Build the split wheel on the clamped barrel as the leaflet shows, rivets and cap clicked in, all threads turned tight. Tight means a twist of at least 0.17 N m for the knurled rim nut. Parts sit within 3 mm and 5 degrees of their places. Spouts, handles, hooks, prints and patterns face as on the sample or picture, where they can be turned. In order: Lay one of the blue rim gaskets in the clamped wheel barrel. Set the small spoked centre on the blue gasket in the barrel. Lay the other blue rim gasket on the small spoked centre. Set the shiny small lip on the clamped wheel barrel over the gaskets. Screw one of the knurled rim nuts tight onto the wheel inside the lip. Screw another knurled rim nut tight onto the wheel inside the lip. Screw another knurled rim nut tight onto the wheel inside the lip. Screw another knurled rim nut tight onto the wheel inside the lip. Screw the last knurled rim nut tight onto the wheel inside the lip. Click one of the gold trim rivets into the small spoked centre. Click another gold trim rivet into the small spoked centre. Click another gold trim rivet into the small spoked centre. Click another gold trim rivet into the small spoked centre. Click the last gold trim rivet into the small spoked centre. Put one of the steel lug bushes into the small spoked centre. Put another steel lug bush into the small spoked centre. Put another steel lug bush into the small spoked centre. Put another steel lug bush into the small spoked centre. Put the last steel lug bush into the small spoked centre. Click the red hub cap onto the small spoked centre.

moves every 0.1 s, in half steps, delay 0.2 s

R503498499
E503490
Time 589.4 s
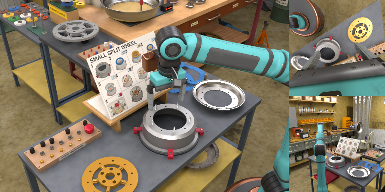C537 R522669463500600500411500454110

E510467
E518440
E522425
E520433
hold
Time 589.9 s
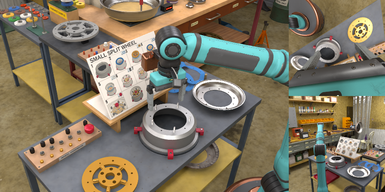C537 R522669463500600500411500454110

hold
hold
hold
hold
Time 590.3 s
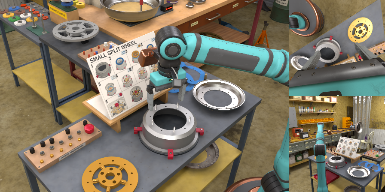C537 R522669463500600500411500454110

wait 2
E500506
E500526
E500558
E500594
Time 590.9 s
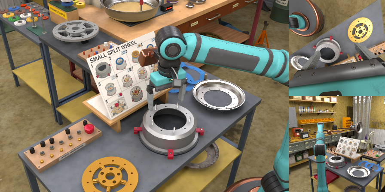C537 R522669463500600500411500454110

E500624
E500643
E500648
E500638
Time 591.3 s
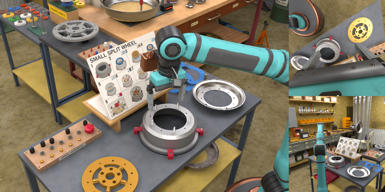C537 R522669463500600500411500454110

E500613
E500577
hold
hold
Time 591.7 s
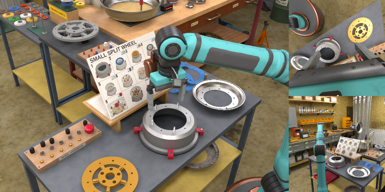C537 R522669463500600500411500454110

hold
hold
hold
hold
hold
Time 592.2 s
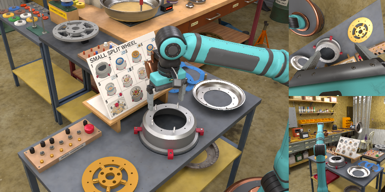C537 R522669463500600500411500454110

B499503500
B497512500
B494526500
B491539500
B488550501
B486558501
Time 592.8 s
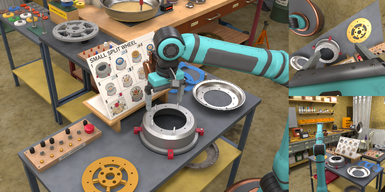C537 R517669459500600500411500454110

B485564501
B485568500
B484568500
R504496500 B485565501
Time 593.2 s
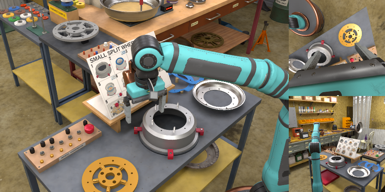C537 R498669442500600500412500453110

B486559501
B488551501
B490541500
B493529500
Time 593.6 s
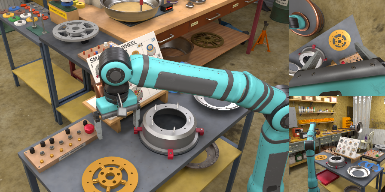C537 R479669425500600500412500453110

B497516500
hold
hold
hold
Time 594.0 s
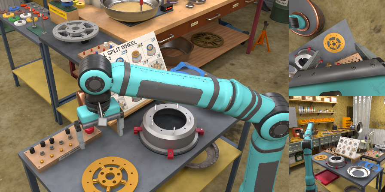C537 R471669418500600500412500453110

hold
hold
hold
hold
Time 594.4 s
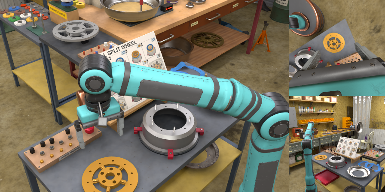C537 R471669418500600500412500453110

R516502517
R530506538500498500492
R551514570500496500500
R567520595500492500489
R580526616500490500500
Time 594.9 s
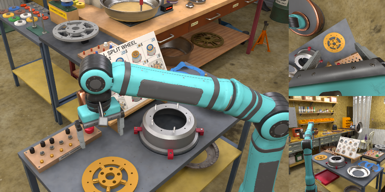C537 R473670422500600500412500453102

R588530629502488501492
R592532634502486501500
R594532635502486501492
R594532636502486501500
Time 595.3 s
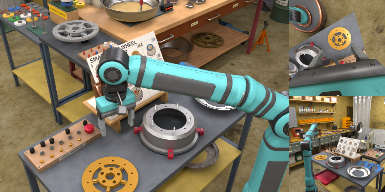C537 R485674440500600499415500448085

R594532638502486501492
R593532636503486499500
R593532635501486498492
R593532636501488498500
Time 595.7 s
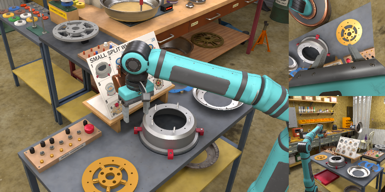C537 R500680462500600499419499441069

R593532638503488500491
R595534637503488500500
R593532636503486500494
R590532632503486500500
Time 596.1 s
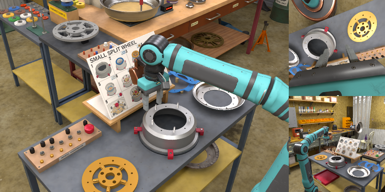C537 R514685484500600499423499436052

R585530624503488500500
R572524605
R556518581501496499500
R533510549
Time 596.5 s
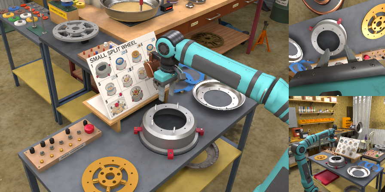C537 R528691505499600499428499430046

hold
hold
R503498500
hold
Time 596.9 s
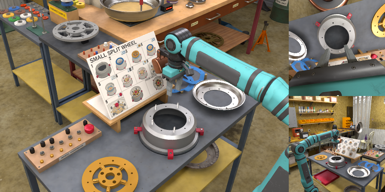C537 R534693513500600499429499430046

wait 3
R503496497
hold
hold
R504496518
R510498544
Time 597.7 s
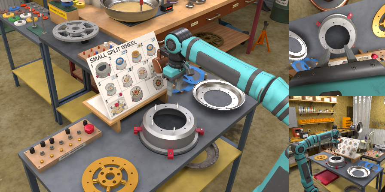C537 R534693513500600500429500430046

R517500582
R523502610
R529504636
R532506650
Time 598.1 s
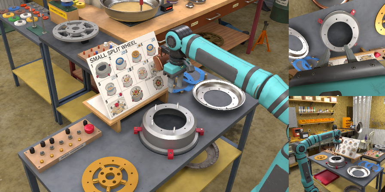C537 R536693524500600499429500430046

R533508657
R533510660
R533514660
R533518660
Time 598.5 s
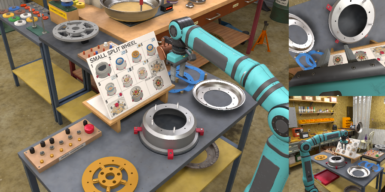C537 R541694548500600499429499430046

R533520660
R535524658
R533526657
R533530657
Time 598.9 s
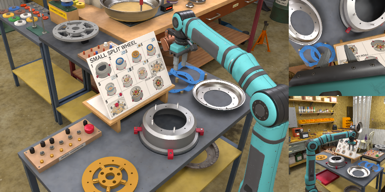C537 R545697571500600499429499430046

R532532655
R532534655
R532536655
R530538654
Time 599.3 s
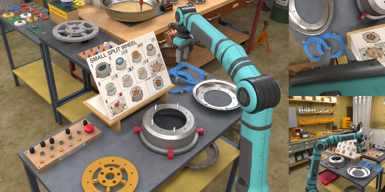C537 R551702596500600499429499430046

R530540648
R528538637
R524532612
R517522585
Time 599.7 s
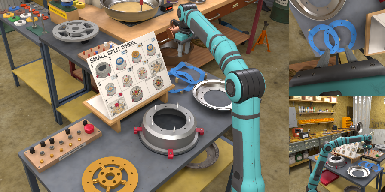C537 R555708621500600499429499430046

R510512549
hold
hold
hold
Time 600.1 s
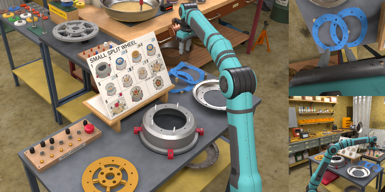C537 R558713636500600499429500430046

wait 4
R497496497
hold
hold
R514510489501518501500
R528522480501538501500
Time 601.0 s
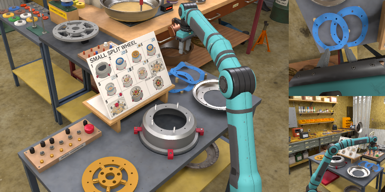C537 R558712636500600500429500430046

R545536471500566500500
R551540468500584500497
R556546466500596500500
R555550466500600500500
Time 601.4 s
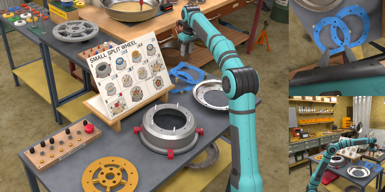C537 R564717632500600500412500453043

R553550466500600500500
R552552468500600498500
R550554470500600498500
R548556469500600498500
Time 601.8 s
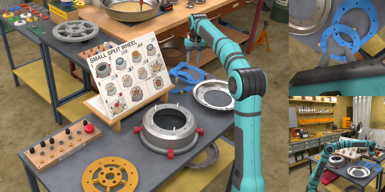C537 R573726628499600500400499507043

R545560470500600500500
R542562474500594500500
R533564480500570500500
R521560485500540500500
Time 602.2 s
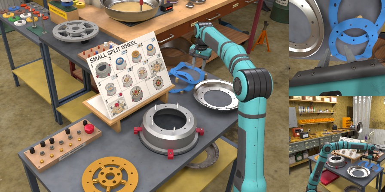C537 R580736623499600500419500559043

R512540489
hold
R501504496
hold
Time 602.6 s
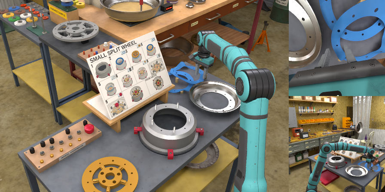C537 R583744622499600500431500572043

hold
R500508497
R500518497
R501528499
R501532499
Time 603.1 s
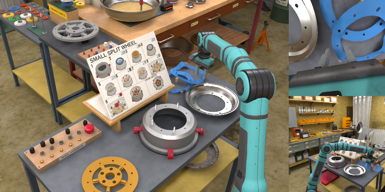C537 R583745621499600500430500572043

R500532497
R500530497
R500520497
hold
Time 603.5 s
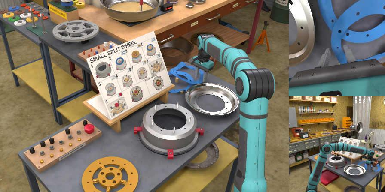C537 R583750621499600500430500572043

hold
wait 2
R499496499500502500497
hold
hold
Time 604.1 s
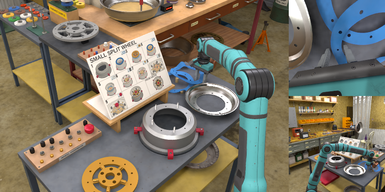C537 R583753621499600500430500572043

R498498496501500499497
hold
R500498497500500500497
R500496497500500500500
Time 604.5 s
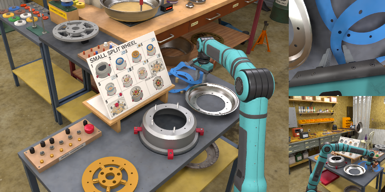C537 R583753621499600500431500572037

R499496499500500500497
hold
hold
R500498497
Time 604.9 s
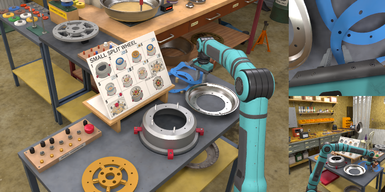C537 R583753621500600500431500572033

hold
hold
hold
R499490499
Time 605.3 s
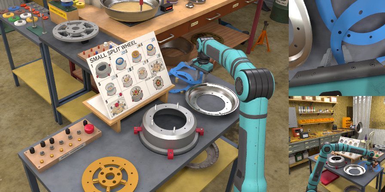C537 R583753621500600500431500572033

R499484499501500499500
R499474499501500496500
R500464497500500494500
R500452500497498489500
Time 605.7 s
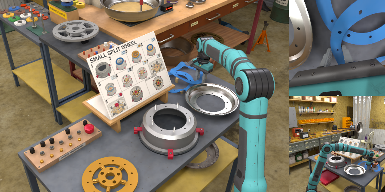C537 R583752621500600500431500572033

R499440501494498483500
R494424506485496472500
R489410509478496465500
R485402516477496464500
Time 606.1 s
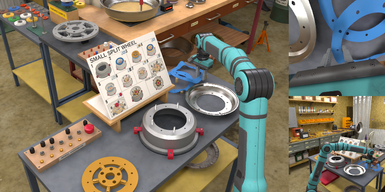C537 R583744622507600499430506572033

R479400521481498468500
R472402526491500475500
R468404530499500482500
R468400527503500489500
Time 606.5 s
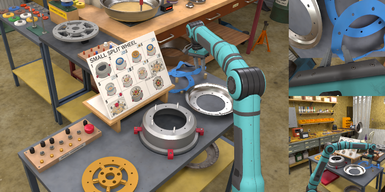C537 R581729625525596488432526569033

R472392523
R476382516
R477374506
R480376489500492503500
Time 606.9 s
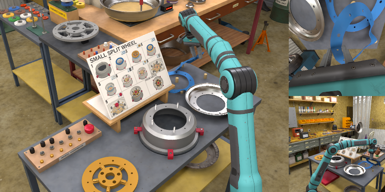C537 R576713629531594488434530569033

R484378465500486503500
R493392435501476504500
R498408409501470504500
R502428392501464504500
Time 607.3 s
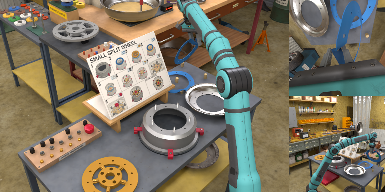C537 R573694628531595490431530566033

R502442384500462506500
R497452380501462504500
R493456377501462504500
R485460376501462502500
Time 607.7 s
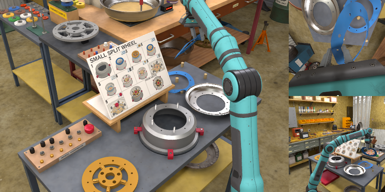C537 R573683611530595496419528551033

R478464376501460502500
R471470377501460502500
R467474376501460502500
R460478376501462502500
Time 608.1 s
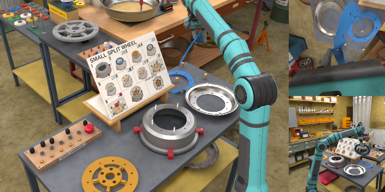C537 R571677592529596503409526532033

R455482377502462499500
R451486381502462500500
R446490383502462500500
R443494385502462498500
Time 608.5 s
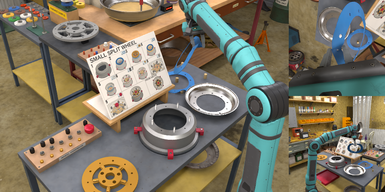C537 R565674575527596509405526514033

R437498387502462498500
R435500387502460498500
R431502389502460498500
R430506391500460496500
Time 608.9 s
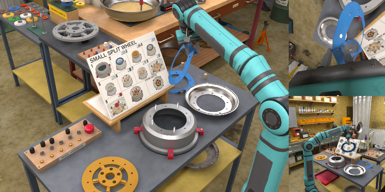C537 R555673554526595517404528491033

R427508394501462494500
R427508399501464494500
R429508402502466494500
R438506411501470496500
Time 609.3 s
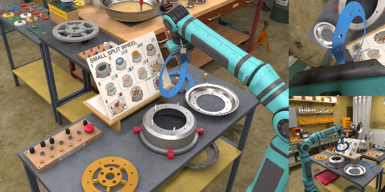C537 R545674539525594523409530473033

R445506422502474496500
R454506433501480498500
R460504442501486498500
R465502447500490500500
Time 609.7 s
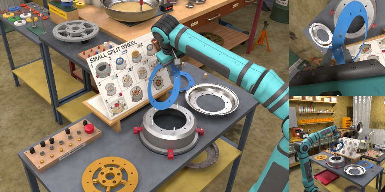C537 R534675524523593528416534458033

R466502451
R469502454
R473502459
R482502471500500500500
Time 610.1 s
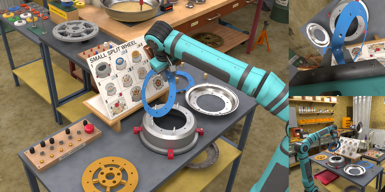C537 R528676515522593531420535452033

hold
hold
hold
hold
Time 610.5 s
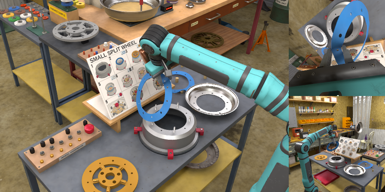C537 R524677510522593531420535452033

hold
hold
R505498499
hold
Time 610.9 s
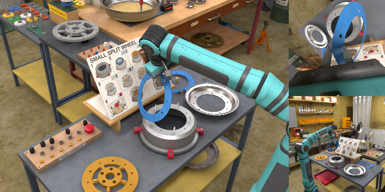C537 R524677510522593531420535452033

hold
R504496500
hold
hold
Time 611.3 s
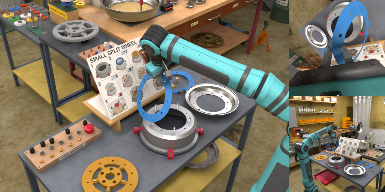C537 R524677510522593531420535452033

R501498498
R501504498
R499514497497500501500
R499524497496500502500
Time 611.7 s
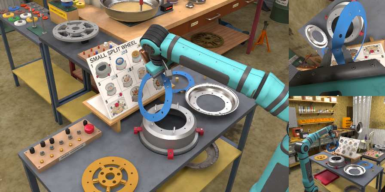C537 R524677510522593531420535452033

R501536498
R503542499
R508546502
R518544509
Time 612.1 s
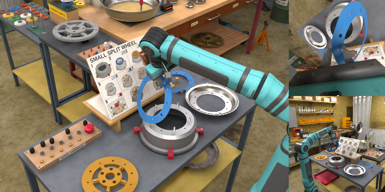C537 R524680510522593529419534451033

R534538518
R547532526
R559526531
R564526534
